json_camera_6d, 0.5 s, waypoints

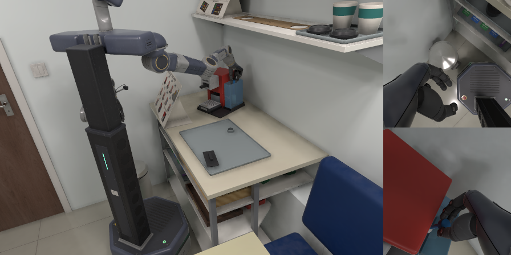R 280 -312 1812, 2 90 43, 75 -30 59, 16, tips 14 26 127, 23 57 125, 6 58 124, -9 40 59, -21 40 53. L -458 -52 1756, 22 95 -23, -2 -23 -97, 34, tips 15 -22 124, 24 -71 125, 7 -71 125, -10 -40 66, -22 -39 59. Base. Camera 827, -9 -87 -48
{"right": {"position": [0.280, -0.312, 1.812], "rotation": [-0.661, -0.313, 0.682, 0.750, -0.300, 0.589], "gripper": 0.016, "thumb": [0.014, 0.026, 0.127], "index": [0.023, 0.057, 0.125], "middle": [0.006, 0.058, 0.124], "ring": [-0.009, 0.040, 0.059], "little": [-0.021, 0.040, 0.053]}, "left": {"position": [-0.458, -0.052, 1.756], "rotation": [0.976, -0.218, 0.029, -0.022, -0.229, -0.973], "gripper": 0.034, "thumb": [0.015, -0.022, 0.124], "index": [0.024, -0.071, 0.125], "middle": [0.007, -0.071, 0.125], "ring": [-0.010, -0.040, 0.066], "little": [-0.022, -0.039, 0.059]}, "base": [0.000, 0.000, 0.000]}

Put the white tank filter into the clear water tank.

{"right": {"position": [0.281, -0.305, 1.816], "rotation": [-0.660, -0.313, 0.683, 0.751, -0.300, 0.589], "gripper": 0.001, "thumb": [0.015, 0.043, 0.124], "index": [0.022, 0.048, 0.122], "middle": [0.005, 0.050, 0.121], "ring": [-0.010, 0.040, 0.058], "little": [-0.021, 0.040, 0.053]}, "left": {"position": [-0.458, -0.052, 1.756], "rotation": [0.976, -0.218, 0.029, -0.022, -0.230, -0.973], "gripper": 0.034, "thumb": [0.015, -0.022, 0.125], "index": [0.024, -0.071, 0.125], "middle": [0.006, -0.071, 0.125], "ring": [-0.010, -0.040, 0.065], "little": [-0.021, -0.039, 0.059]}, "base": [0.000, 0.000, 0.000]}
